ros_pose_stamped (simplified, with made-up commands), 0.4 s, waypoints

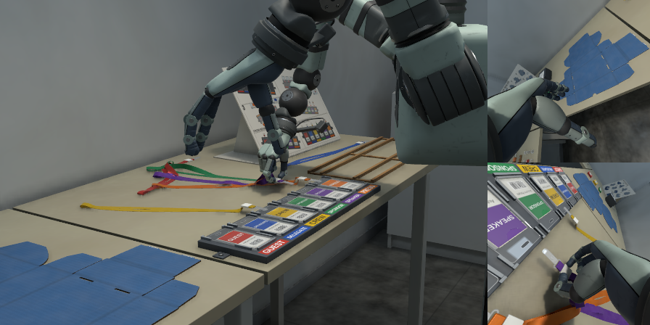R 393 -256 26, -2 1 -100, 46 89 0, 8, tips 15 25 91, 15 52 92, 6 38 53, -8 36 47. L 327 457 271, 0 0 -100, -100 0 0, 81, tips 13 10 103, 18 -89 104, 3 -90 105, -11 -90 102. Base. Camera 173 1155 427, 20 -95 -24, -98 -20 -2
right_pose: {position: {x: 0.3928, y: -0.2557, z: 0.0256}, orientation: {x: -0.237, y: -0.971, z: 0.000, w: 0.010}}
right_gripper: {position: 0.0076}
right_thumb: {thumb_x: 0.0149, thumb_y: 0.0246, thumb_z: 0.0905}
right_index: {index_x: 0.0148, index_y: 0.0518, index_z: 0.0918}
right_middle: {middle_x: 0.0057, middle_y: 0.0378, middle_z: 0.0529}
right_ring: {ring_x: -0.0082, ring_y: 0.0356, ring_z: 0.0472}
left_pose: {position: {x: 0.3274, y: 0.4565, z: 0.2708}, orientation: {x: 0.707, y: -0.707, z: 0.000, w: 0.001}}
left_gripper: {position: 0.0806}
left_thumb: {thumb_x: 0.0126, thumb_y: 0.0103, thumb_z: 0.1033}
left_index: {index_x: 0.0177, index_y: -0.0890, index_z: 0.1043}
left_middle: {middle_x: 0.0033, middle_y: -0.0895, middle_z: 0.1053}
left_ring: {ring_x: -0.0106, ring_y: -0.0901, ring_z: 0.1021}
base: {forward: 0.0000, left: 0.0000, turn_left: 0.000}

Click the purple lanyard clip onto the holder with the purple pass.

right_pose: {position: {x: 0.3695, y: -0.2452, z: 0.0225}, orientation: {x: -0.198, y: -0.980, z: 0.000, w: 0.010}}
right_gripper: {position: 0.0000}
right_thumb: {thumb_x: 0.0155, thumb_y: 0.0316, thumb_z: 0.0875}
right_index: {index_x: 0.0157, index_y: 0.0455, index_z: 0.0889}
right_middle: {middle_x: 0.0057, middle_y: 0.0378, middle_z: 0.0528}
right_ring: {ring_x: -0.0082, ring_y: 0.0352, ring_z: 0.0476}
left_pose: {position: {x: 0.3272, y: 0.4570, z: 0.2706}, orientation: {x: 0.707, y: -0.707, z: -0.001, w: 0.001}}
base: {forward: -0.0001, left: 0.0001, turn_left: 0.000}
